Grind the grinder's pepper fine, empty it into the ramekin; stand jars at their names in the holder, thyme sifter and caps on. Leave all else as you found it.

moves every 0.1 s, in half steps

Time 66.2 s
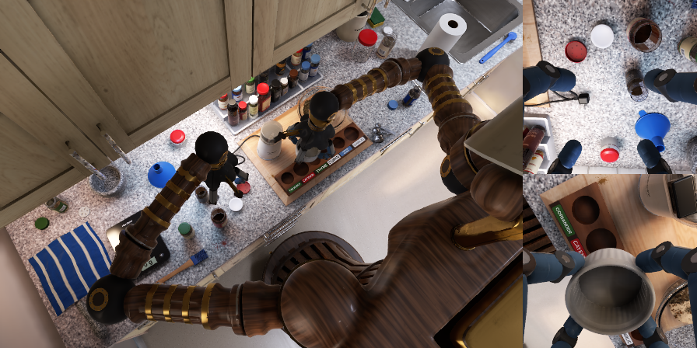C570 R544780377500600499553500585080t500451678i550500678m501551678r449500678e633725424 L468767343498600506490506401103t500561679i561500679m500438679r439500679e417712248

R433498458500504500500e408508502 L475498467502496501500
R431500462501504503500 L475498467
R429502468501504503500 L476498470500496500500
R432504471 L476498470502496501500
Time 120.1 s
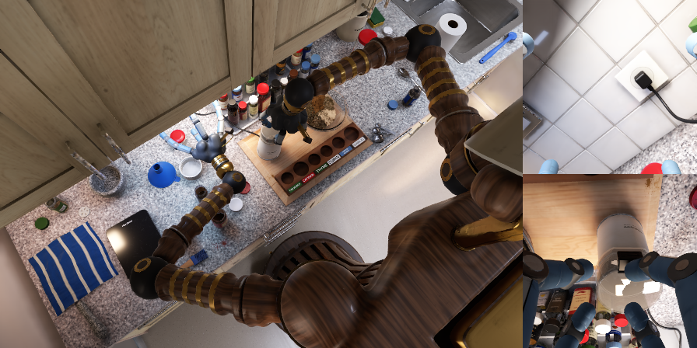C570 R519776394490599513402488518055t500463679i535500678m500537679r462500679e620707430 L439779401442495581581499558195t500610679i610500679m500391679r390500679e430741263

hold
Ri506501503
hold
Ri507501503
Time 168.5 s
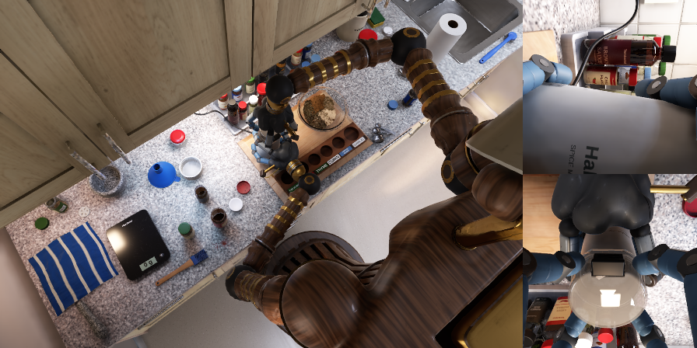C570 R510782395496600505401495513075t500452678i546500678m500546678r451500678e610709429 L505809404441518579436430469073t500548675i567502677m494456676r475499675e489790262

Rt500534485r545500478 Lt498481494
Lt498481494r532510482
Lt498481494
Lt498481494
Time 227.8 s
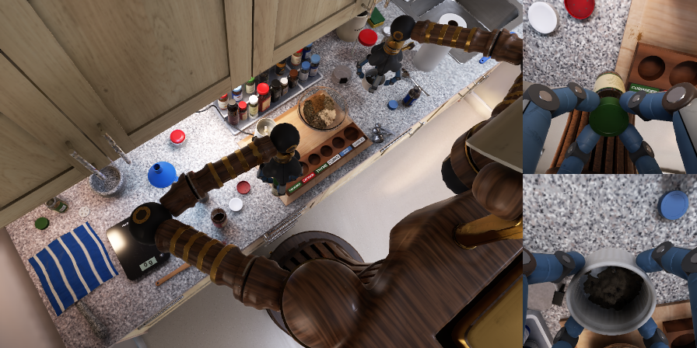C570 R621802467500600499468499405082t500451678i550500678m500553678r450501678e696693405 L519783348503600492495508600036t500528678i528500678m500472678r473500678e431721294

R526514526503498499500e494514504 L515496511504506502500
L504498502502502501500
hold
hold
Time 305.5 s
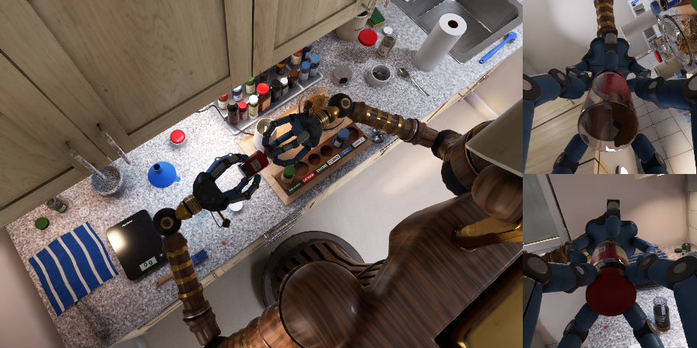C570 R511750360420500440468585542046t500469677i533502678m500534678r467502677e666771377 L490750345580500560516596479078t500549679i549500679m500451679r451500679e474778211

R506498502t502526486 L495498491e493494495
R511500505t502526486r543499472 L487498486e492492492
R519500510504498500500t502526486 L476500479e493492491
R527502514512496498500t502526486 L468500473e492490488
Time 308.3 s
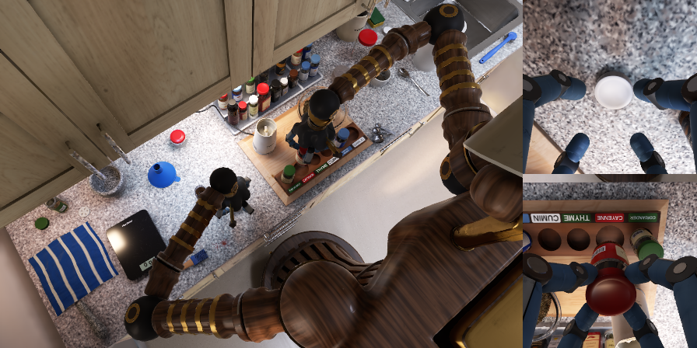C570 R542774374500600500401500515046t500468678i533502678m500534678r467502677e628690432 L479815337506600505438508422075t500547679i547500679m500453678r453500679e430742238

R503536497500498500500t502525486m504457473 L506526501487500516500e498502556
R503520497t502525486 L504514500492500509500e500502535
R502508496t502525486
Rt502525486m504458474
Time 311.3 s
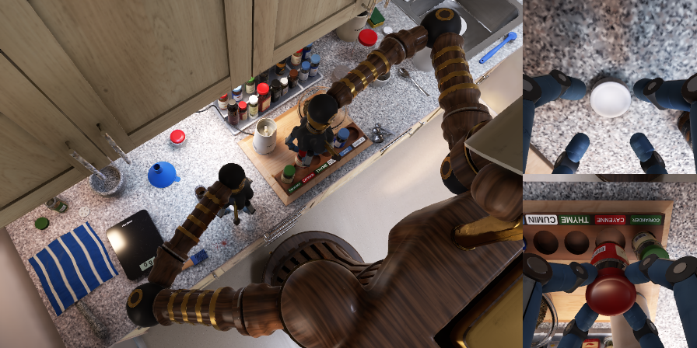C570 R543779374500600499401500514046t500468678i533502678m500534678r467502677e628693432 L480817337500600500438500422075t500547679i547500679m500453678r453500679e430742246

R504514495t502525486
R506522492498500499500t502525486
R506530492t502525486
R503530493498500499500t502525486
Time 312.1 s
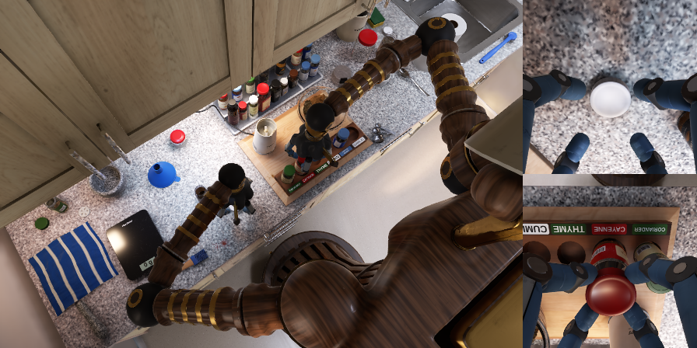C570 R543790372501600498401501514046t500468678i533502678m500534678r467502677e628701431 L480817337500600500438500422075t500547679i547500679m500453678r453500679e430742246

R503520497t502525487
R502520496t502525487
R501518498t502525486
R501512498t502525486
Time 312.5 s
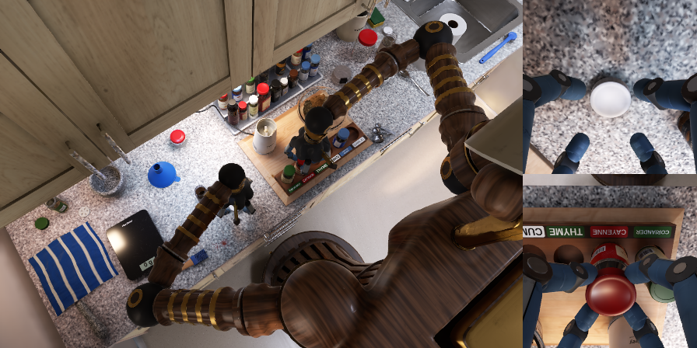C570 R543794372501600498401501514046t500468678i533502678m500534678r467502677e627704430 L480817337500600500438500422075t500547679i547500679m500453678r453500679e430742246

R503506499t502525486
R503502499t502525486
Rt502525486
Rt502525486
Rt502525486
Rt502525486
Rt502524487i458502473m503459475r539500477
Rt501512495i478501489m502479490r520500491 L501504498
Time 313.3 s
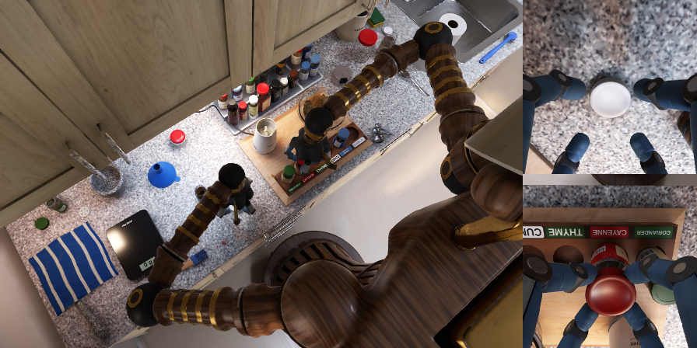C570 R543795372501600498401501514046t500468678i533502678m500534678r467502677e628705430 L480818337500600500438500422075t500547679i547500679m500453678r453500679e430742246

Rt500499500i499500500m500499500r501500500 L501510498
Ri501500500m500501500r499500500 L503518499
Rt500499500i501500500m500501500r499500500 L503524499
Rt500499499i501500499m500501499r499500499 L501526498
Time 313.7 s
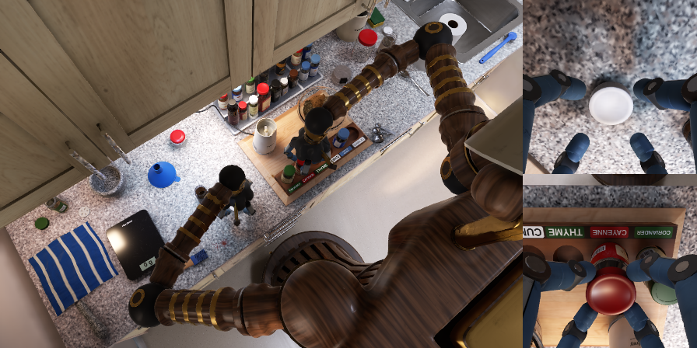C570 R543795372501600498401501514051t500466678i536502679m500537679r465502678e628705430 L480822337500600500438500422075t500547679i547500679m500453678r453500679e431743246

Rt500497499i502500499m500502499r498500499 L499526497
R501496498t500492500i508499500m500507500r492499500e497490503 L501522498
R501494498r492499501e495490502 L503516499
R501484498t500495501i505499500r495499501 L501512498
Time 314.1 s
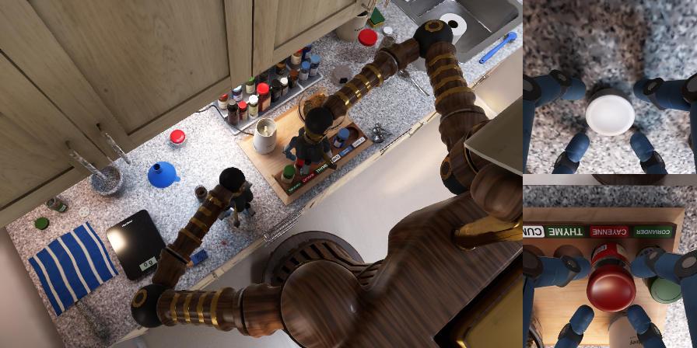C570 R543794372501600498401501514065t500458678i543501679m500543679r458501678e627703431 L479827337500600500438500422075t500547679i547500679m500453678r453500679e432745245

R503470499r498499501 L501510498
R503466499i500499500
R503472497 L503500499
R501482498
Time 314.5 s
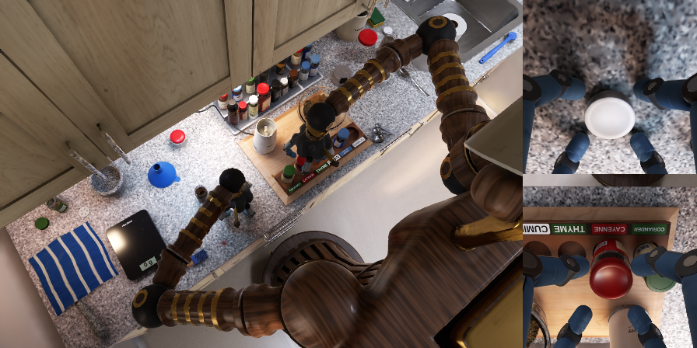C570 R544788372501600498401501514067t500457679i543500679m500544679r457500679e628700431 L479828337500600500438500422075t500547679i547500679m500453678r453500679e432746245

hold
hold
Lr501499499
Lt500495500i495500500m500504500r505500500
Lr505500500
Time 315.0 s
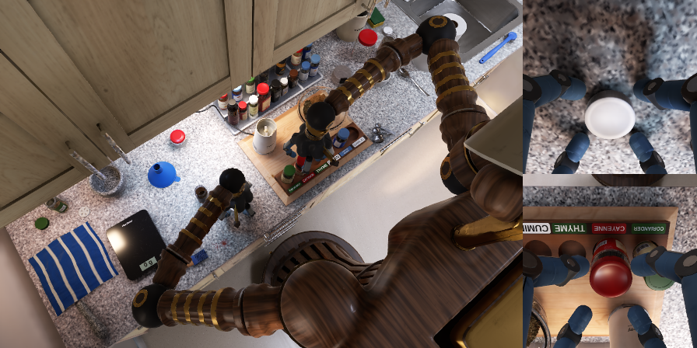C570 R543788372501600498401501514067t500457679i543500679m500544679r457500679e627700431 L479828337500600500438500422073t500546679i546500679m500453679r454500679e432746245

Lt500495500i495500500m500504500r505500500
Lt500495500i495500500m500504500r505500500
Lt500495500i495500500m500504500r505500500
Lt500495500i495500500m500504500r505500500
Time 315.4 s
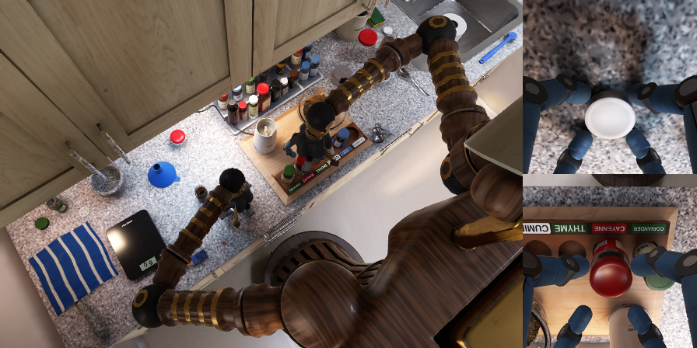C570 R543788372501600498401501514067t500457679i543500679m500544679r457500679e627700431 L479828337500600500438500422061t500539679i540500679m500458679r461500679e432746245

Lt500495500i495500500m500504500r505500500
Lt500495500i495500500m500504500r505500500
Lt500495500i495500500m500504500r505500500
Lt500501500i500501500m500501500r501500500
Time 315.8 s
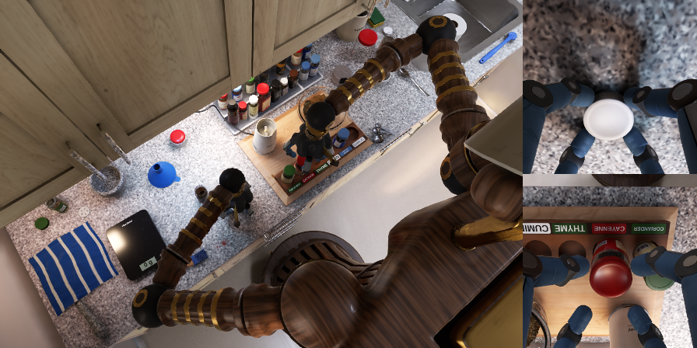C570 R543788372501600498401501514067t500457679i543500679m500544679r457500679e627700431 L479828337500600500438500422052t500534679i536500680m500462679r465500680e432746245

Lt500495497i492500496m500508497r508500496
Lt500489495i484500493m500515494r516500493
Lt500485493i478500490m500520491r521500490
Li480500491
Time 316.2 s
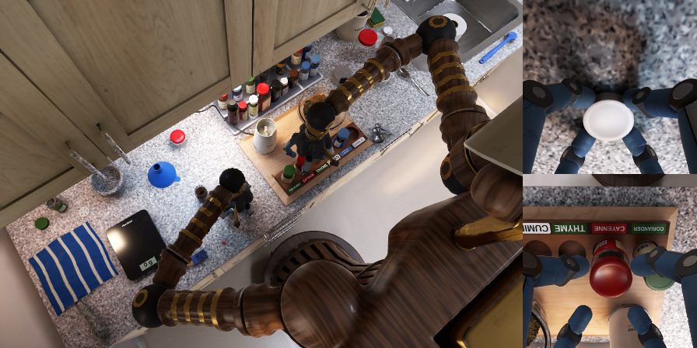C570 R543788372501600498401501514067t500457679i543500679m500544679r457500679e627700431 L479828337500600500438500422049t500533678i534500678m500464678r466500678e432746245

Lt500487494
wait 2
R503492499 L501494498
R504484500500502500500t500497500i503500500m500502500r497500500 L501486498
R510476507499504502500t500491500i508500500m500508500r492500500 L501470498
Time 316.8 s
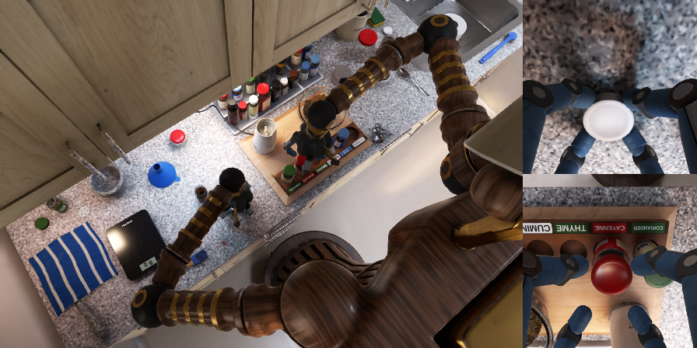C570 R544785372501600498401501515070t500455679i545500679m500545679r455500679e628699431 L479826337500600500438500422049t500533678i534500678m500464678r466500678e432745245

R519470517499506502500t500486500i514500500m500513500r486500500 L501456498
R533468529498510504500t500484500i517500500m500517500r483500500 L500440496
R544470540498516506500t500486500i515500500m500515500r485500500e585476490 L498428495
R551472548496522505500 L498418495
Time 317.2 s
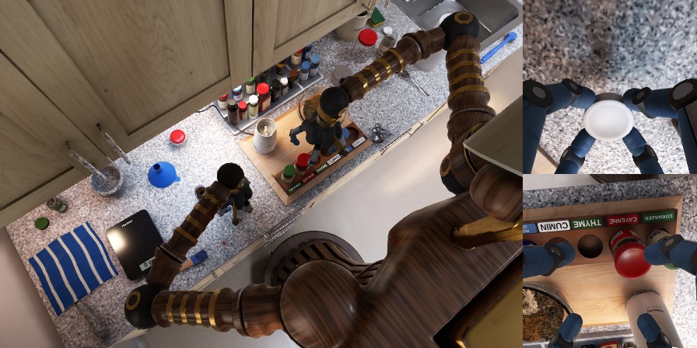C570 R551779380497600497403498525106t500437679i563500679m500563679r437500679e642695430 L479812336500600500438500422049t500533678i534500678m500464678r466500678e429741245

R553474549496526505500 L496416494
R554474551496528505500 L492414492
R556474552496528505500 L492414492e479458508
R555474554497528507500 L495412491
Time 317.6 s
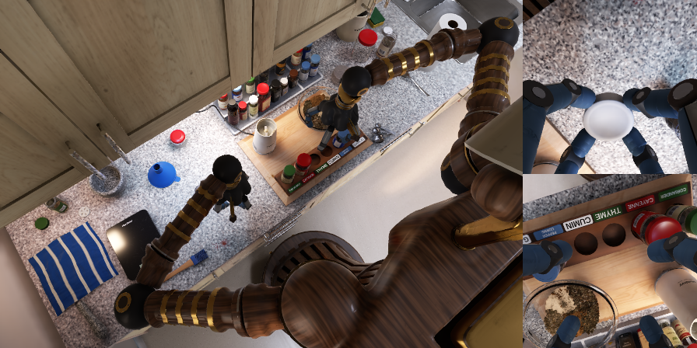C570 R563773391492599494411495544111t500435679i565500679m500565679r435500679e665692424 L477794335500600500438500422049t500533678i534500678m500464678r466500678e425733245

R555476550499528508500e596488454 L495414491
R549476543502526510500e585488454 L494422493e470428513
R543478536502522510500 L496434494e470420515
R531486524501516507500 L496452494e483450510
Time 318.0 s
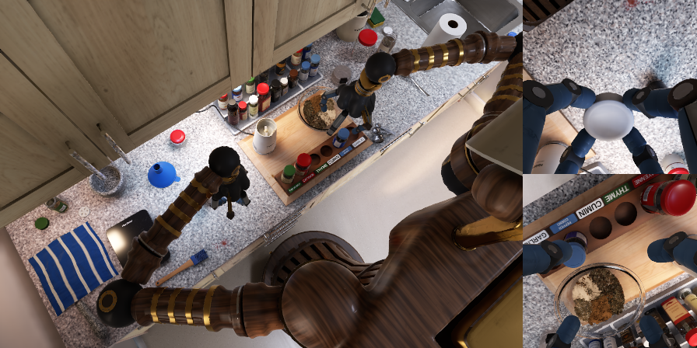C570 R573769401484599496421489560111t500435679i565500679m500565679r435500679e686690413 L476778334500600500438500422049t500533678i534500678m500464678r466500678e420720247

R518490514503510503500 L497470497
R507494505 L497486497
R501498498500502500500
hold
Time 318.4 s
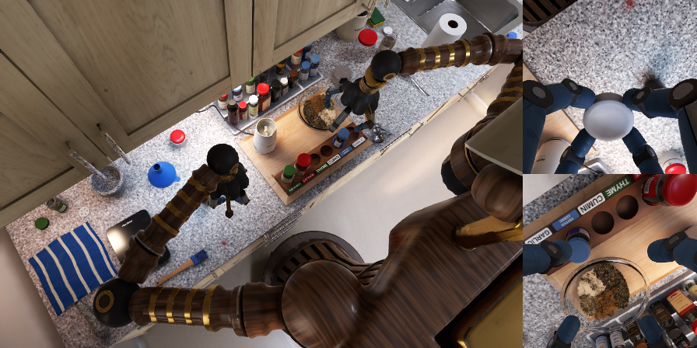C570 R574768402483598497423488563111t500435679i565500679m500565679r435500679e690690410 L476775334500600500438500422049t500533678i534500678m500464678r466500678e419717248

hold
hold
hold
R501498498 B500498500
B500492500
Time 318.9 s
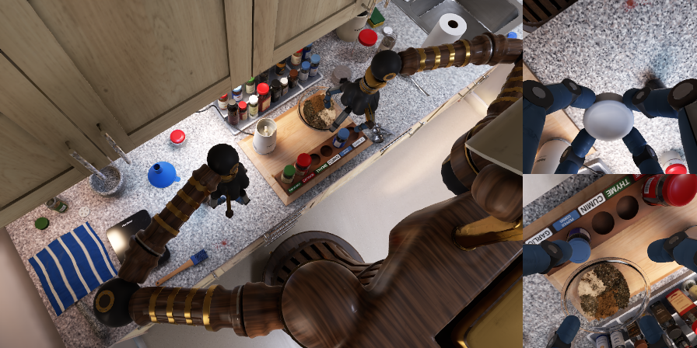C570 R574768402483598498423488563111t500435679i565500679m500565679r435500679e690690410 L476775334500600500438500422049t500533678i534500678m500464678r466500678e419717248

B500483500
B500473500
B500465499
B500458499
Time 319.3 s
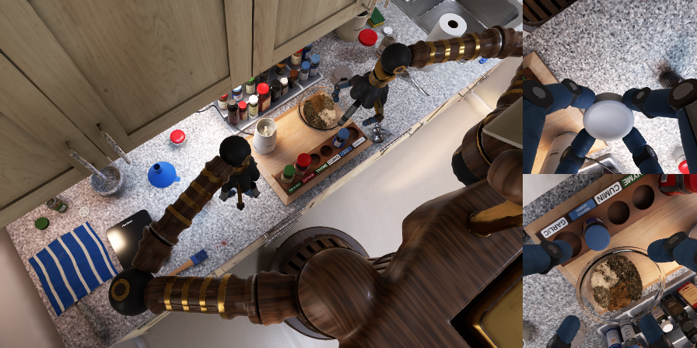C570 R584768410483599498423488563111t500435679i565500679m500565679r435500679e699690416 L486775341501600500438500422049t500533678i534500678m500464678r466500678e427717254

B500451499
B500446499
B500443499
B499441499
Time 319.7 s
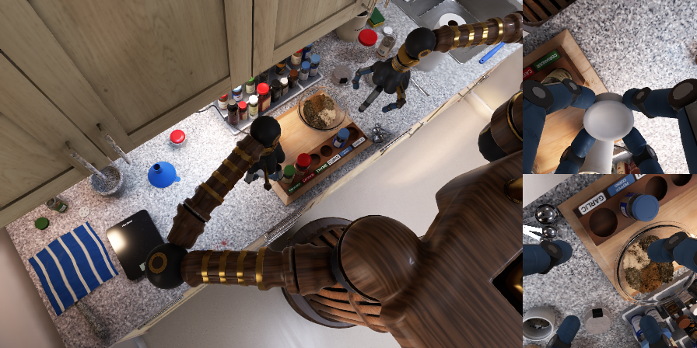C570 R604768424483598498423488563111t500435679i565500679m500565679r435500679e717690430 L506775356500600500438500422049t500533678i534500678m500464678r466500678e446717268

B499439498
B500439498
Lm499519492r520502491 B500441499
B500444499
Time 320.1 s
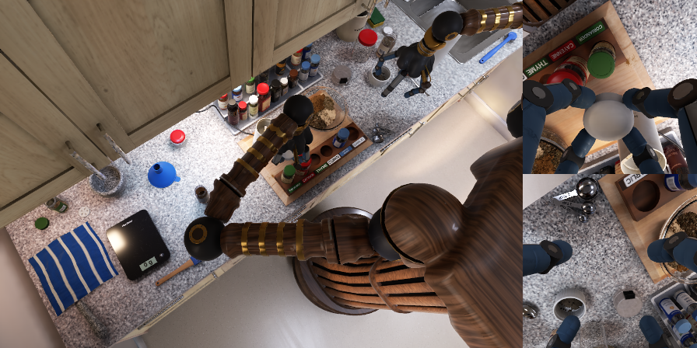C570 R626768440483598498423488563111t500435679i565500679m500565679r435500679e739690445 L528775372500600500437500422049t500533678i534500678m500464678r466500678e467717285

B500449499
B500454499
B499461499
B499468499
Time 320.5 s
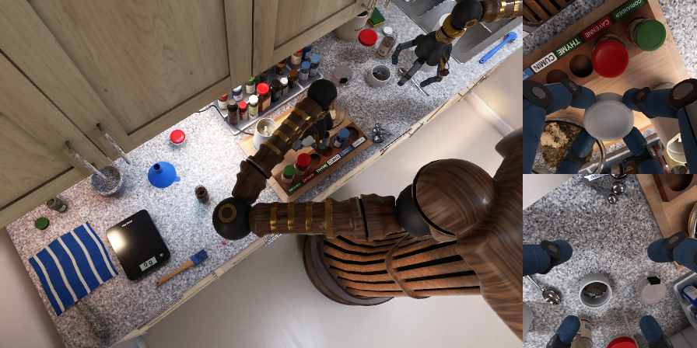C570 R641768450483598498424488564111t500435679i565500679m500565679r435500679e756690457 L542775383500600499437500422049t500533678i534499678m500464678r466501678e483717297

B500477499
B500485500
hold
Li480501491r520500491
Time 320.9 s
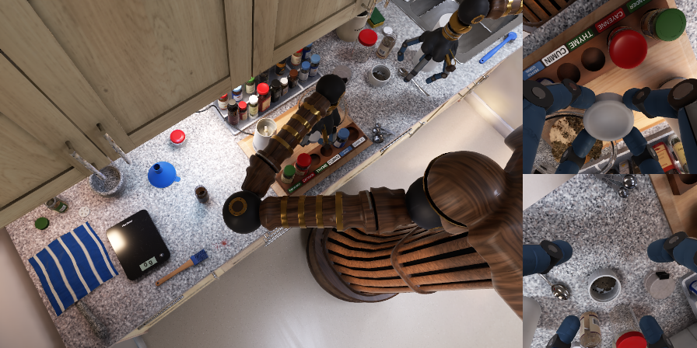C570 R647768454483598498424488564111t500435679i565500679m500565679r435500679e762690461 L548775387500600500437500422049t500533678i534499678m500464678r466501678e489717301

hold
hold
hold
hold
